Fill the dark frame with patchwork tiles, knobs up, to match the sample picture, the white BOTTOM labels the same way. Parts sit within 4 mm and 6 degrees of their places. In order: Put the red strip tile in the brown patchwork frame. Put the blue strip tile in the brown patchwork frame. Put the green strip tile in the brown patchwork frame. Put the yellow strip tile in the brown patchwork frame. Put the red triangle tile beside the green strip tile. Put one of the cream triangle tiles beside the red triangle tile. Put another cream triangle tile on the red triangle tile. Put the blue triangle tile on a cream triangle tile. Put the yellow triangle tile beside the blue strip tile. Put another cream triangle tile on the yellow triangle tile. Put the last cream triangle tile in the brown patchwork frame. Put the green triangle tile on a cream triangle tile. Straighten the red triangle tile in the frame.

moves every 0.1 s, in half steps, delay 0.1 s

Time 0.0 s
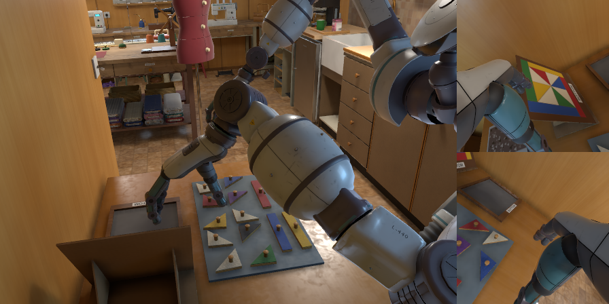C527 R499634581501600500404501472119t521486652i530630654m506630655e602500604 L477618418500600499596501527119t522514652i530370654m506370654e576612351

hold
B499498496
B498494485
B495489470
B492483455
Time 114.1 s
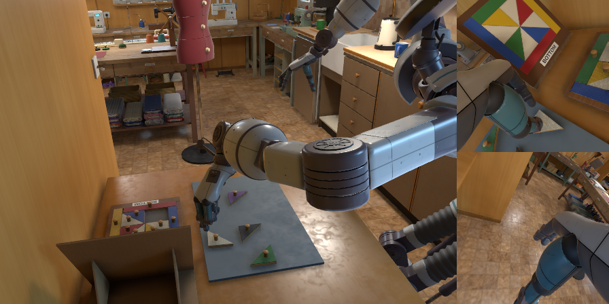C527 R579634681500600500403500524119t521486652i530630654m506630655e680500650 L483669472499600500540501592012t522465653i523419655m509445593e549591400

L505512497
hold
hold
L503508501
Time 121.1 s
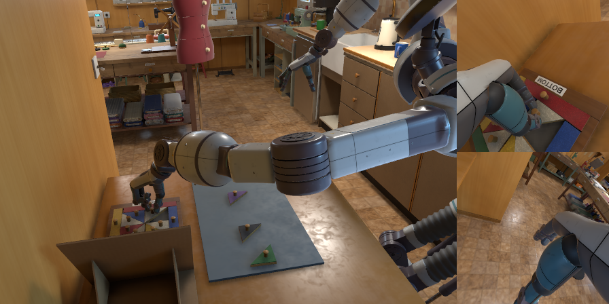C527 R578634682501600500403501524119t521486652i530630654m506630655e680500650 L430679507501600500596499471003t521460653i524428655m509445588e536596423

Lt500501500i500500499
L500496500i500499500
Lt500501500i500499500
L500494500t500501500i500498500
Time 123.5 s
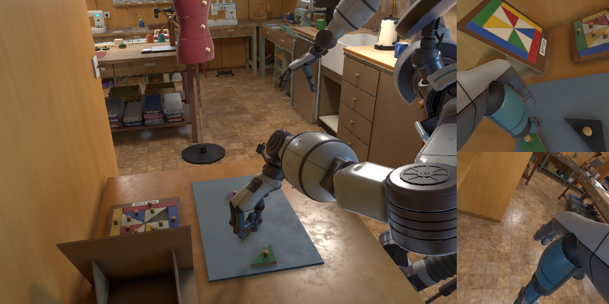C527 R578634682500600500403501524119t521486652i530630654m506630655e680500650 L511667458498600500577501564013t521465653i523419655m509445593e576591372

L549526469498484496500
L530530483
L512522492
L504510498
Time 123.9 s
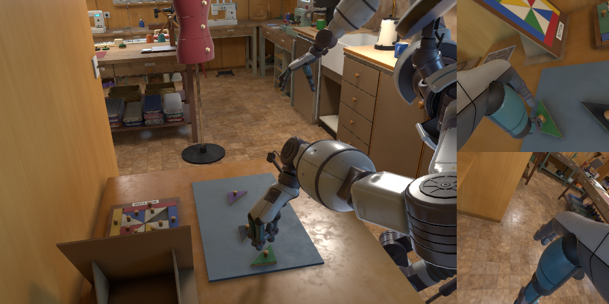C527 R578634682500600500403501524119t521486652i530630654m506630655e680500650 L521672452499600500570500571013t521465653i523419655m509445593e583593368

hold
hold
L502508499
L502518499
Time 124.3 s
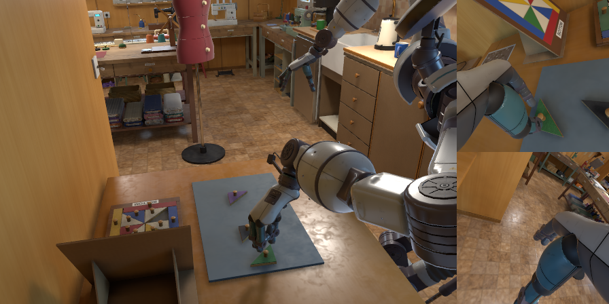C527 R578634682501600500403501524119t521486652i530630654m506630655e680500650 L521672452500600500570500571013t521465653i523419655m509445593e583593368

L500526500
L500530500e492502506
L500526500
L500518500
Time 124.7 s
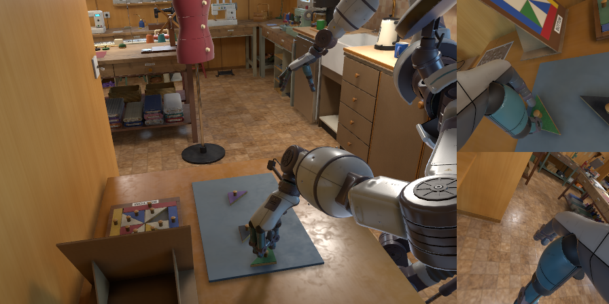C527 R578634682501600500403501524119t521486652i530630654m506630655e680500650 L521678452500600500570500571013t521465653i523419655m509445593e582594368

L500508500
hold
hold
Lt500496500i500504500
Lt500494500i500505500
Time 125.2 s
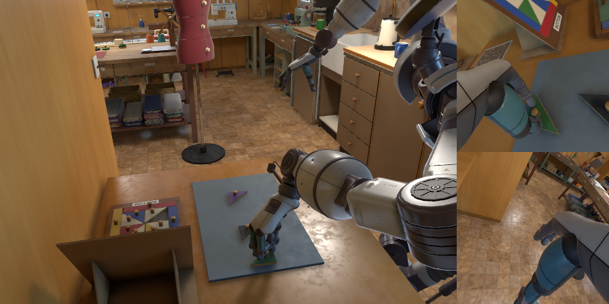C527 R578634682501600500403501524119t521486652i530630654m506630655e680500650 L521679452500600500570500571012t521465653i523419655m509445593e582595369

Li500505500
Lt500495500i501505500
Lt500495500i501505500
Lt500495500i501505500
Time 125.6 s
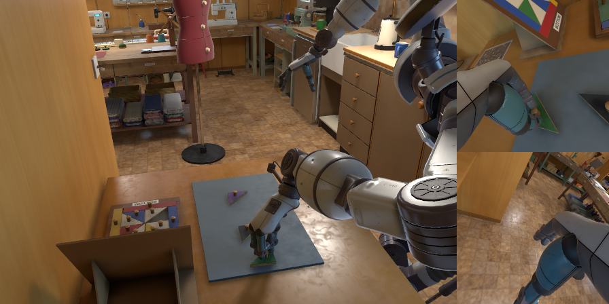C527 R578634682501600500403501524119t521486652i530630654m506630655e680500650 L521679452500600500570500571003t521458654i524426655m509445593e582595369

Lt500498499i500503499m500500499
Lm500501497
L500502500
Li500502499m500500497
hold
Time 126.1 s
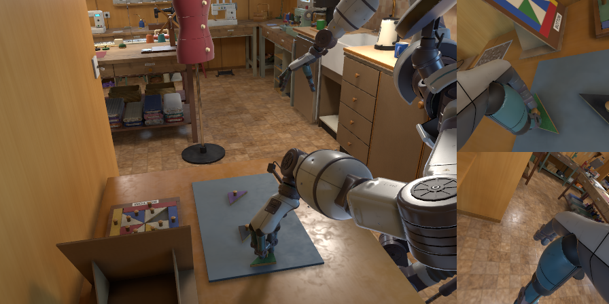C527 R578634682501600500403501524119t521486652i530630654m506630655e680500650 L521679452500600500570500571002t521459653i524426655m509446590e582595369

hold
hold
L500480500
L496458502
L481434512500498500500
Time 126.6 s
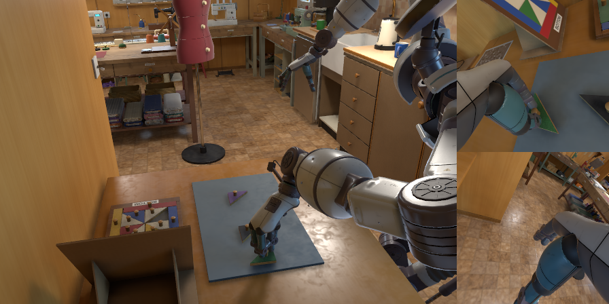C527 R578634682501600500403501524119t521486652i530630654m506630655e680500650 L521675452500600500570500571002t521459653i524426655m509445589e582594368

L462428523
L428444543e440474541
L402468558499498498500e414478565
L387488570e403484580
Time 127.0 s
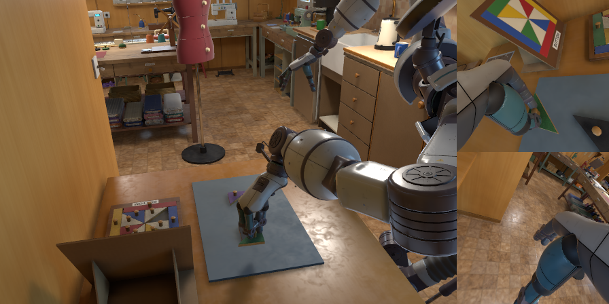C527 R579634681501600500403501524119t521486652i530630654m506630655e680500650 L508664459500600500569500572002t521459653i524426655m509445589e572589376

L385496571500498500500e409494586
L385500571e416496587
L386500568501498502500e423498588
L387502570e428500589
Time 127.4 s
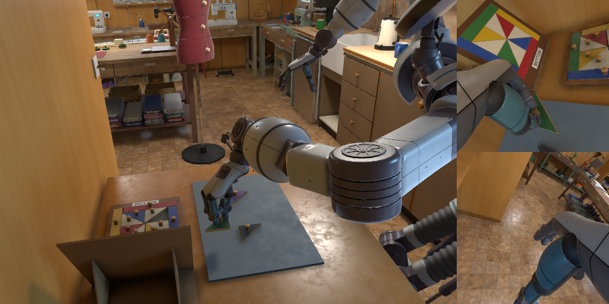C527 R578634682501600500403501524119t521486652i530630654m506630655e679500650 L487664472501600500568499573002t521459653i524426655m509445589e558588389

L385500571500498504500e433502594
L385502569500498504500e438504596
L385502569e443502600
L385504569501498502500e447508605
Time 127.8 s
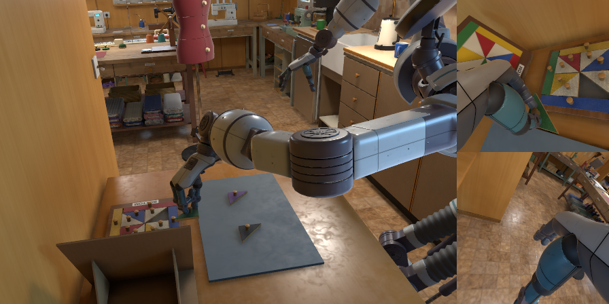C527 R578634682501600500403501524119t521486652i530630654m506630655e680500650 L463664486501600500567499574002t521459653i524426655m509445589e543588409

L389508569e452512609
L408526557e462520597
L431542541500498504500
L459548521
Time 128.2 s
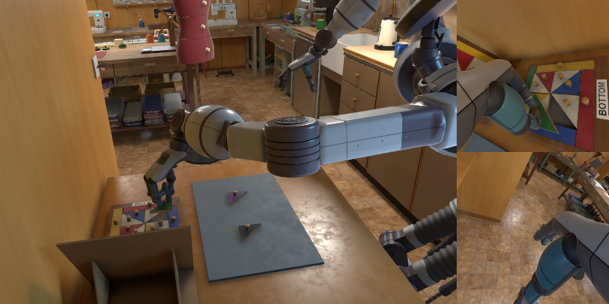C527 R578634682501600500403501524119t521486652i530630654m506630655e680500650 L442667499502600500566498575002t521459653i524426655m509445589e533590431

L481544507500500504500
L496528500
hold
hold
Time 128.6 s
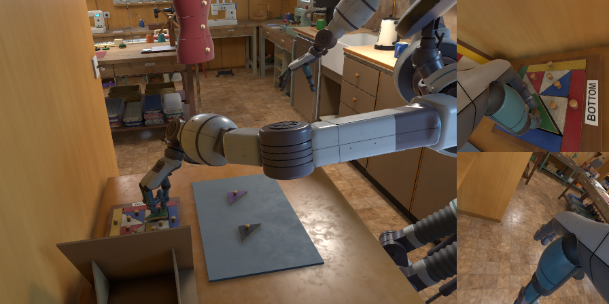C527 R578634681501600500403501524119t521486652i530630654m506630655e680500650 L438674501501600500566500575002t521459653i524426655m509445589e531596438

L499500498
hold
hold
hold
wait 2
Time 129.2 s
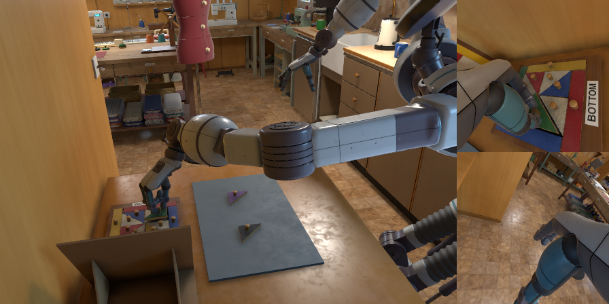C527 R578634682501600500403501524119t521486652i530630654m506630655e680500650 L438674501500600500566500575002t521459653i524426655m509445589e531596437

L500502500
L502506504
L502508504499500498500
L502508504
L500508500
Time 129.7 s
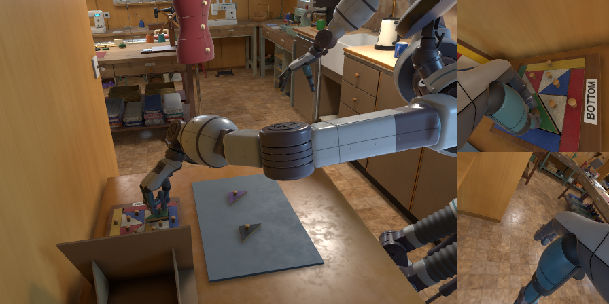C527 R578634682501600500403501524119t521486652i530630654m506630655e680500650 L439676502501600499566500575002t521459653i524426655m509445589e531597438

L500510500
L500510500t501498500m500500499
L498510501
L498508501
